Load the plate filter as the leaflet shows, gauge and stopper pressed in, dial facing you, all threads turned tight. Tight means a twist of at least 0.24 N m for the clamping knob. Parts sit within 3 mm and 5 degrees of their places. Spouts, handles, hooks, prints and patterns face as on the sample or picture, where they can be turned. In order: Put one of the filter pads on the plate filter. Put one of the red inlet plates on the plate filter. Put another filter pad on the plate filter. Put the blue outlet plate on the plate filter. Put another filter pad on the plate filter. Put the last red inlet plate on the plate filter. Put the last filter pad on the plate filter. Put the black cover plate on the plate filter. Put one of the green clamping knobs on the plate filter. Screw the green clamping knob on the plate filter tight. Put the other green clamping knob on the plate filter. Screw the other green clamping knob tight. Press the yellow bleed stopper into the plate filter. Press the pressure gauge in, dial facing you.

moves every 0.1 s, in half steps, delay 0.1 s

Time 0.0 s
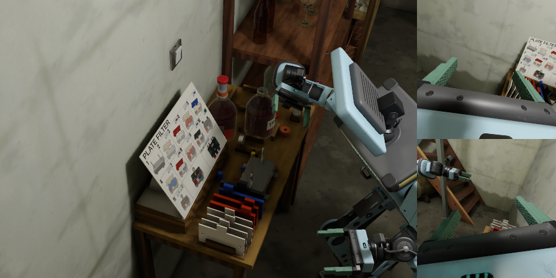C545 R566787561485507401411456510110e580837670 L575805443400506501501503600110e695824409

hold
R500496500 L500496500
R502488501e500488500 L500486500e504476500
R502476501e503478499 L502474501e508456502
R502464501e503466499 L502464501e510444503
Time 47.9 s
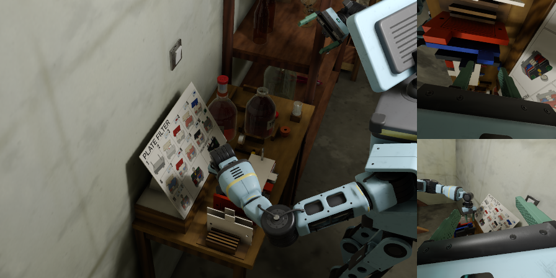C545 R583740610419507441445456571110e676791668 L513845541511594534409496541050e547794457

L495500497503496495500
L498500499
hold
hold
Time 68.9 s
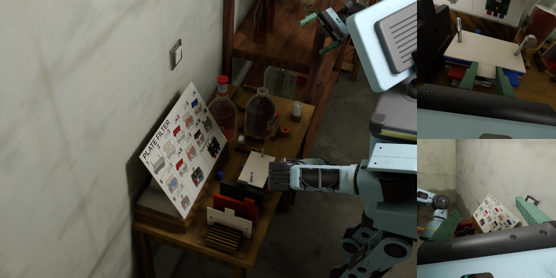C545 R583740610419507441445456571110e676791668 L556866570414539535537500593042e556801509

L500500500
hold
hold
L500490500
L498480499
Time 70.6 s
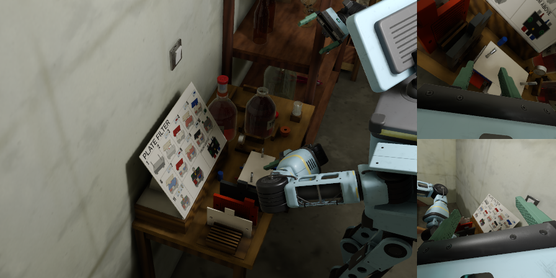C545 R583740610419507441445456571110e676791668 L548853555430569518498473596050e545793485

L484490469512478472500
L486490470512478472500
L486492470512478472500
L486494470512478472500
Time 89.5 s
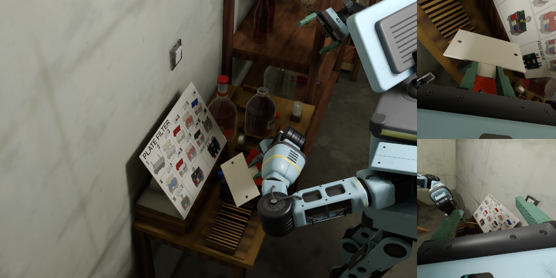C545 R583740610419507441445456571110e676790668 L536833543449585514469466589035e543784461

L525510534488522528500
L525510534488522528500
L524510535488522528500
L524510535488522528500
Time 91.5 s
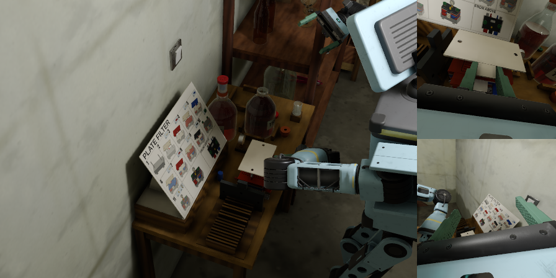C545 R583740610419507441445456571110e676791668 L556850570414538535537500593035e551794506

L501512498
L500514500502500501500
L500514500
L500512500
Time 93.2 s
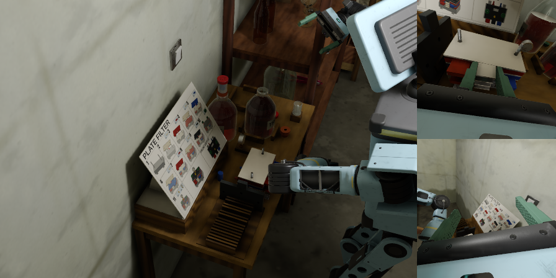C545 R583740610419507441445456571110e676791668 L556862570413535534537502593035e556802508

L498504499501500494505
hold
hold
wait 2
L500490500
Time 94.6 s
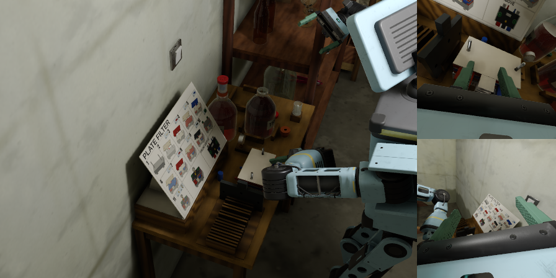C545 R583740610419507441445456571110e676791668 L552854566418551527523487596050e550797499

L479494480512478472500e488494458
L479494480512478472500
L481496481513478471500
L482496482513480471500
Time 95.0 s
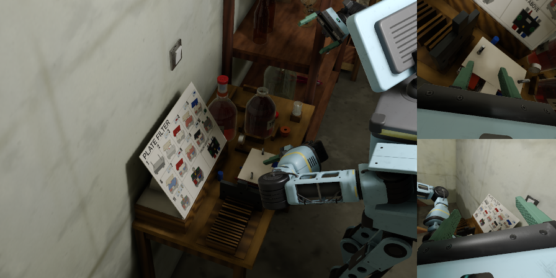C545 R583740610419507441445456571110e676791668 L548853562427565519503475597050e547796490

L482496482512480472500
L481494481512478472500
L480494483512478472500
L482494484512478472500
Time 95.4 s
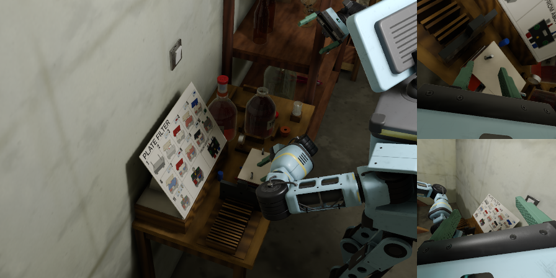C545 R583740610419507441445456571110e676791668 L543852558440578515481468593050e546795480

L482494484513478471500
L482492484513478471500
L482492484512478472500
L482494484512478472500
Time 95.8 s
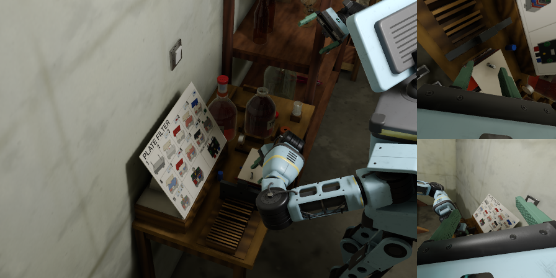C545 R583740610419507441445456571110e676791668 L539850554456589514459466584050e545794472

L483494484512480472500
L482492484512480472500
L482490484512478472500
L483492484513478471500
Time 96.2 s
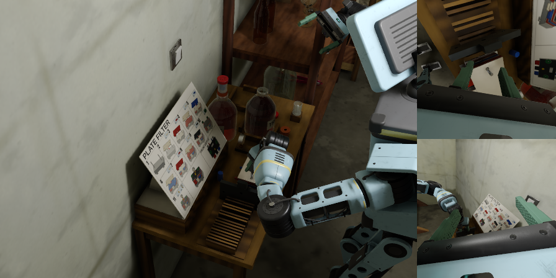C545 R583740610419507441445456571110e676791668 L535849551473595517439470573050e546794465

L483492484513478471500
L483492484512478472500
L482492486512480472500
L481496485512480472500
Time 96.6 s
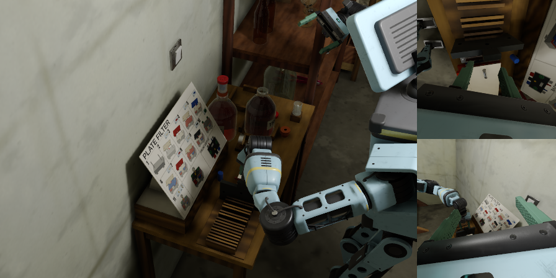C545 R583740610419507441445456571110e676791668 L532847547491597523422479559050e547794458

L481496488512478472500
L482496486512478472500
L483496489511482474500
L489498492508486481500
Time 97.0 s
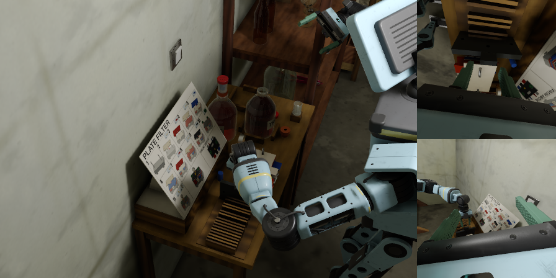C545 R583740610419507441445456571110e676791668 L527846544507595531411492544050e548794454

L492498494504490488500
L497498496503496495500
L498500499
L500502500500500500500
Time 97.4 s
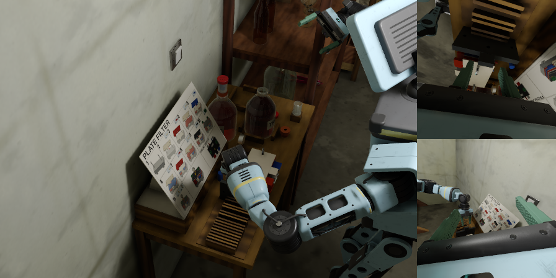C545 R583740610419507441445456571110e676791668 L526845543514592536407500537050e549795452

hold
L502502501
L503512504e498498504
L504524509499500502500
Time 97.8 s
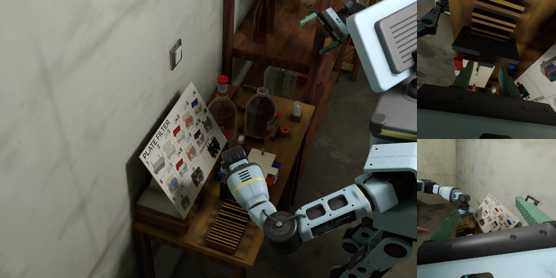C545 R583740610419507441445456571110e676791668 L526846543514592536407500537050e549795452

L505536512
L506544510
L503536508
L500520504499502502500
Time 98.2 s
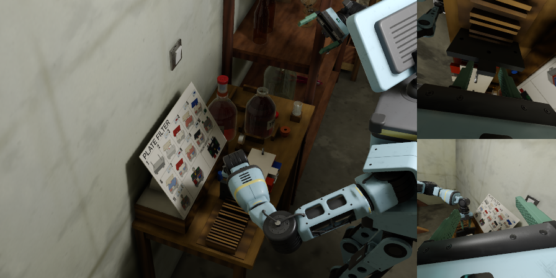C545 R583740610419507441445456571110e676791668 L527854545514592536407500537050e549798454

L502510501
L500504500500500500500
hold
L500500500500500500479
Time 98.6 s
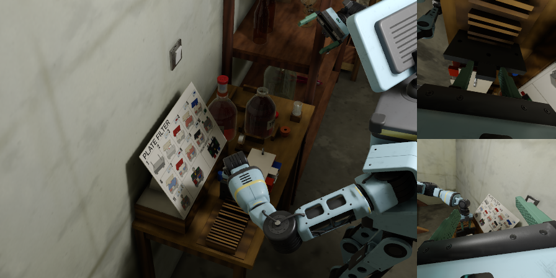C545 R583740610419507441445456571110e676791668 L527856546514593535407499538050e549799455

hold
hold
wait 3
L500494500500500500490
L500490500
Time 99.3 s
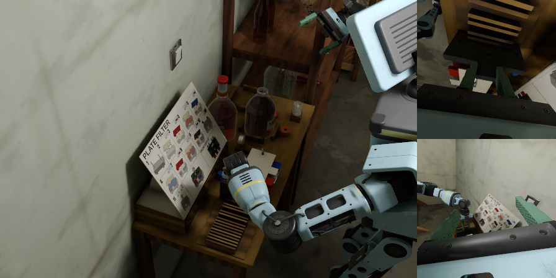C545 R583740610419507441445456571110e676791668 L527856546514593535407499538036e549799455

L500480500
L500470500
L500462500
L500468500
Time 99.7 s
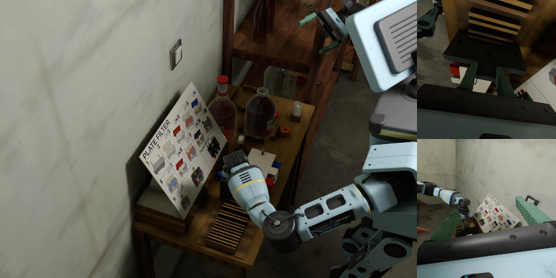C545 R583740610419507441445456571110e676790668 L527853546514593535407499538035e549798455

L500460500
L499452502
L499422502
L500400500
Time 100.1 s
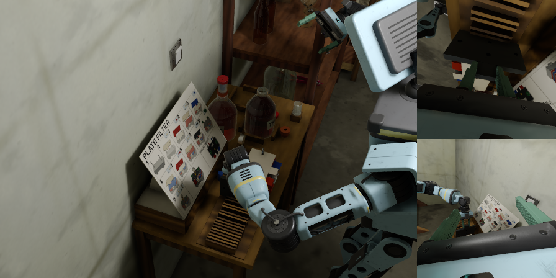C545 R582740610419507441445456571110e676791668 L527849546514593535407500538036e548796455

L505418496498500499500e488460498
L502422501498502504500
L504440505494508511500
L512470506492514516500
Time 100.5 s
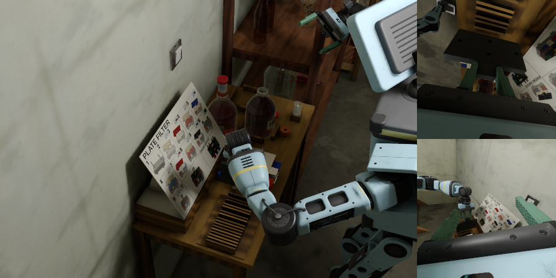C545 R583740610419507441445456571110e676791668 L527828546512593535408498538035e546787454

L515496510491518522500
L516510513489520526500
L519518512488522528500
L519518512488522528500
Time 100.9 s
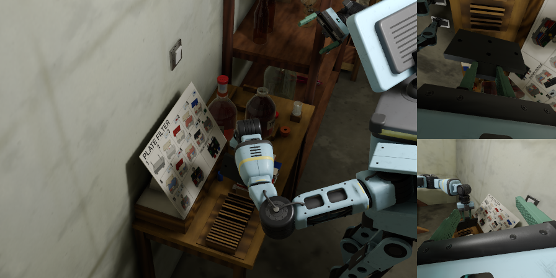C545 R583740610419507441445456571110e676791668 L530825548501596527414487550035e544785458

L518516514488522528500
L518514514488522528500
L518514514488522528500
L516516513488522528500
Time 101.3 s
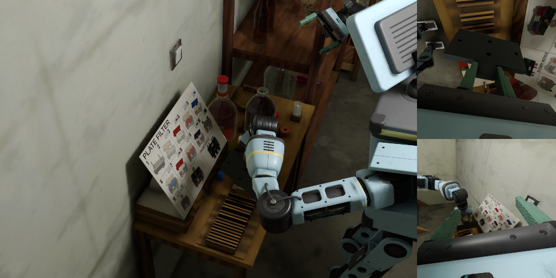C545 R583740610419507441445456571110e676791668 L534829551484597520428475565035e543785463

L519516512488522528500
L519514512488522528500
L518512514488522528500
L517512516488520528500
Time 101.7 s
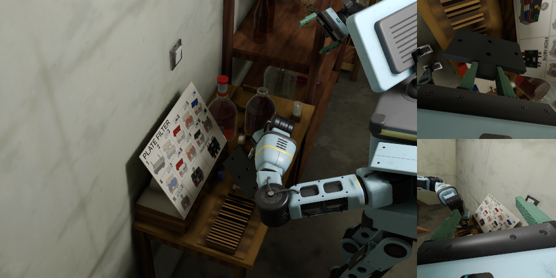C545 R583740610419507441445456571110e676791668 L538833553466593515447468578035e543785469

L517514516488520528500
L517514516488522528500
L518512514488522528500
L519512515487522529500
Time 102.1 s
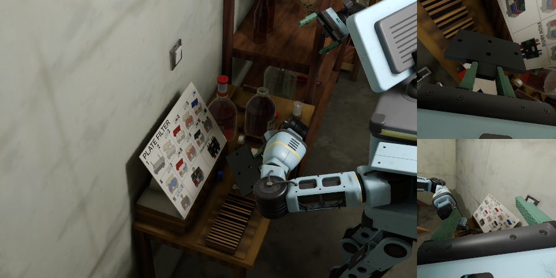C545 R583740610419507441445456571110e676791668 L541836557450585514467466588035e543786477

L518512516487522529500
L518512516488522528500
L518512516488522528500e505496543
L518512516487522529500
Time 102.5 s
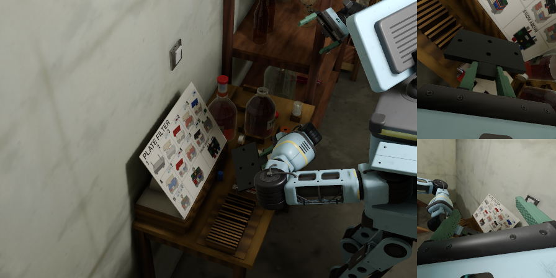C545 R583740610419507441445456571110e676791668 L545839560435574516489470595035e543786485

L520512517488520528500
L520512517488520528500
L520512517488522528500
L520514517488522528500
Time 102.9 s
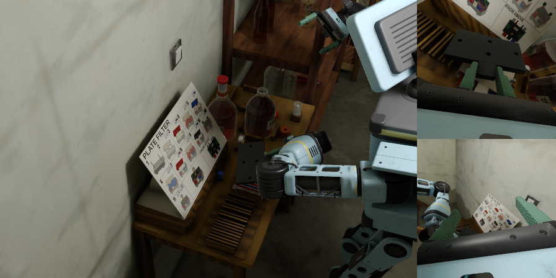C545 R583740610419507441445456571110e676791668 L550842564423560521511479597035e545787495

L520514517487522529500
L520514517488522528500
L517514516490518524500
L514516512492514519500
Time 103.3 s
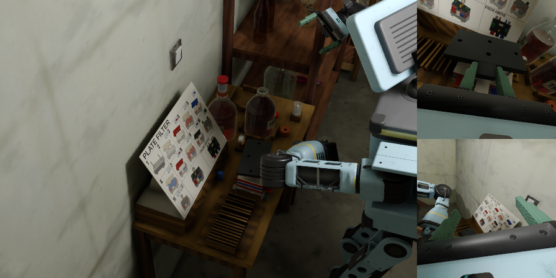C545 R583740610419507441445456571110e676791668 L554845568416545530530493595035e549788505

L510512507496508512500
L504508502497504505500
L502504501
hold
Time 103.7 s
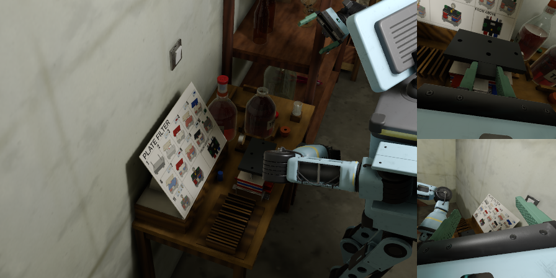C545 R583740610419507441445456571110e676791668 L556848570414539534537500593035e551789509

hold
hold
L500504500501500503500
L501508498
L503512499
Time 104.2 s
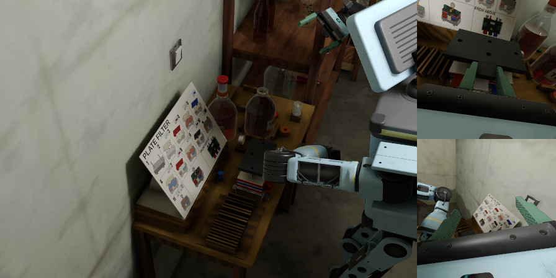C545 R583740610419507441445456571110e676791668 L556848570414538535537500593035e551790509

L500512500502500501500
L500512500
L500512500
L500508500
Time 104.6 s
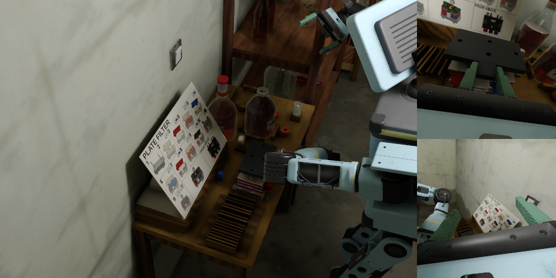C545 R583740610419507441445456571110e676791668 L557851570414538535537500593035e552792509

L500504500
L500502500
hold
hold
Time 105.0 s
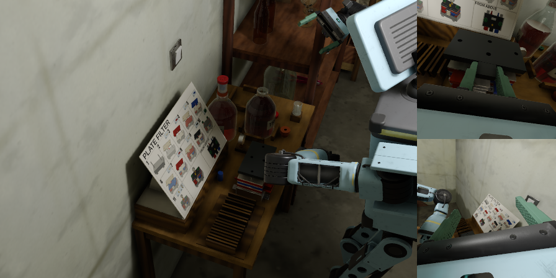C545 R583740610419507441445456571110e676791668 L557853570414538535537499593035e552793509

hold
L503508499499500506500
L504518500497500510500
L504524502
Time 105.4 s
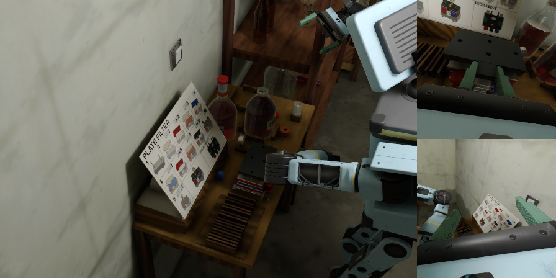C545 R583740610419507441445456571110e676791668 L557854569413536535538501593035e553793510

L502524501
L501518498501500498500
L501508498502500496500
L498504499502498496500
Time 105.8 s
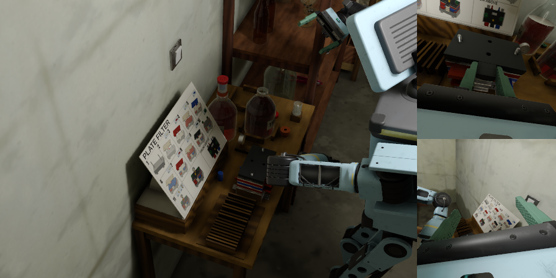C545 R583740610419507441445456571110e676791668 L557859570413535535538502593035e555797511

L498504499503498495510
L498502499502500496505
hold
hold
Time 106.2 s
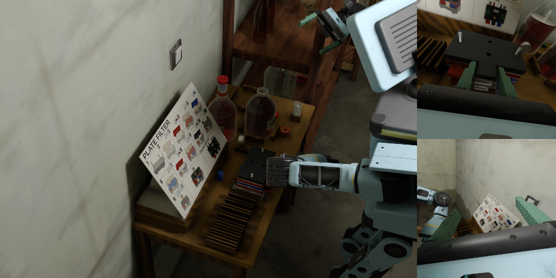C545 R583740610419507441445456571110e676791668 L557859569414538535537499593040e554797510

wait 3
L500494500
L500482500500500500510e495486504
L504464497e491476504
L505448494500498500500e489470499
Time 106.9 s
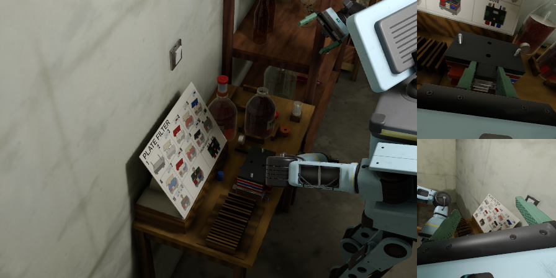C545 R583740610419507441445456571110e676791668 L557858569414538535537499593045e554795510

L496442482500494500500
L480442469500490500500
L459456454500482500500
L440468442499478502500
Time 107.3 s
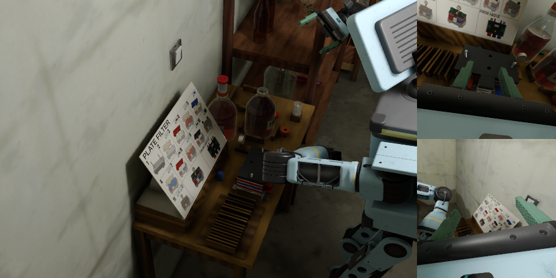C545 R583740610419507441445456571110e676791668 L556846566413538531533499594050e550788507

L432480432499476502500
L432486428500474500500
L432488424500472500500
L437490422500474500500e485480438
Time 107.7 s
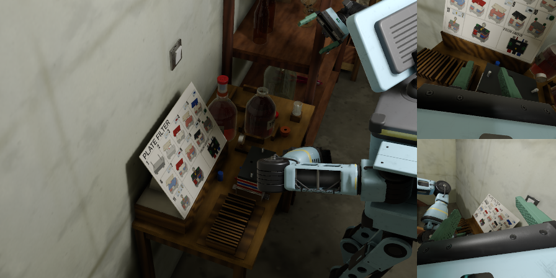C545 R583740610419507441445456571110e676791668 L541840552409538515516500599050e544784494

L443492423500476500500
L451492429500478500500
L465494446500484500500
L479496467499490502500
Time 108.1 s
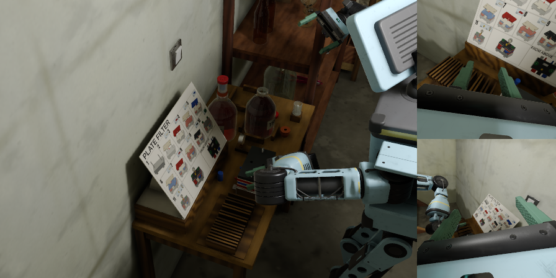C545 R583740610419507441445456571110e676791668 L528838535407538498498499600050e542780481

L490498484499494502500
hold
hold
hold
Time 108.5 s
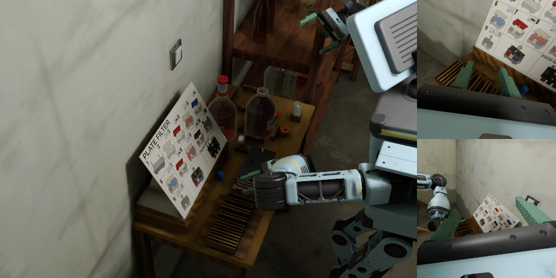C545 R583740610419507441445456571110e676791668 L526838531407537493493500600050e541780477

B502500504
B508502515
B517504531
B526506546
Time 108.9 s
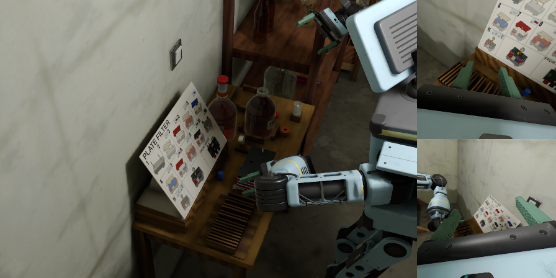C545 R579740608421506439443456569110e672791669 L524837527408537491490500599050e541780475

B532508558
B536509566
B538509568
B537509566
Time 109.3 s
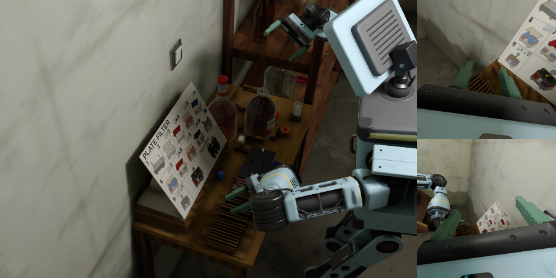C545 R551740596433507426431456558110e635791672 L512838506411537474472500596050e538780460

B533509561
B528507552
B521505539
B513503524
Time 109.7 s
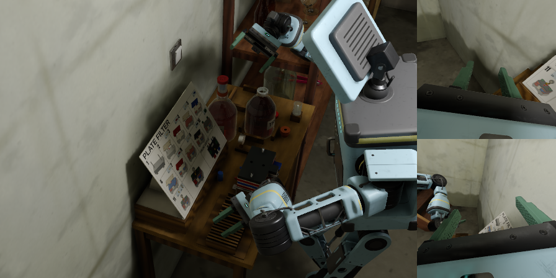C545 R526740579448507415422457545110e594791669 L503838484417537459456500590050e538780442

hold
hold
hold
hold
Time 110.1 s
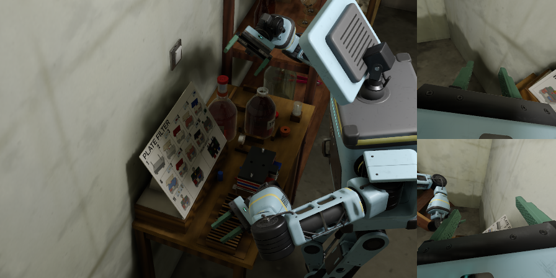C545 R524740577450507414421456543110e585791667 L503838481418537457453500588050e539780438

hold
hold
hold
hold
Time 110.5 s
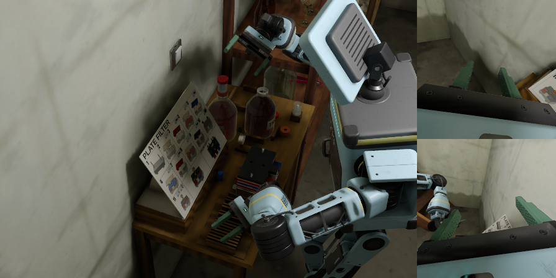C545 R523740577450507414421456543110e585791667 L503838481418537457453500588050e539780438

R496508512504500497500
R487518525508500493460
R478530547515500485460
R470542566519500481460
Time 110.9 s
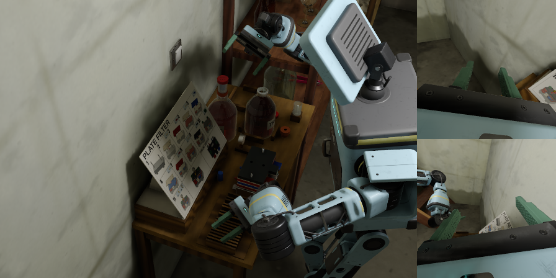C545 R522743580450512414419458541103e586790668 L503838481418537457453500588050e539780438

R466550577523502478460
R465554583526502475469
R468554587528500476500
R471556586525500477500
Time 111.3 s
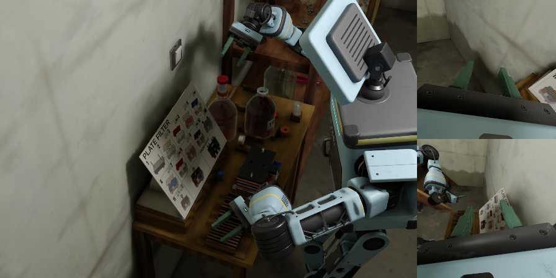C545 R515753598454536419413466535051e590787670 L503838481418537457453500588050e539780438

R473556585525502477500
R477556587525504479500
R483558588524504481500
R488560588524502481500
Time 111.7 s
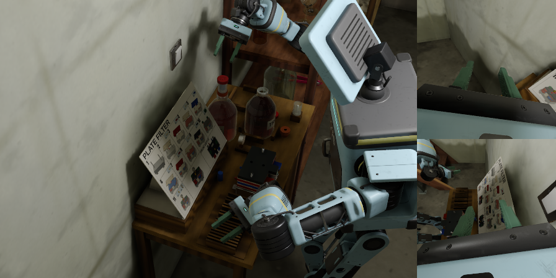C545 R510766617461556428408475531051e590783671 L503838481418537457453500588050e539780438

R490560587523502483500
R493560587523504483500
R497564587523506483500
R498564585522504484500
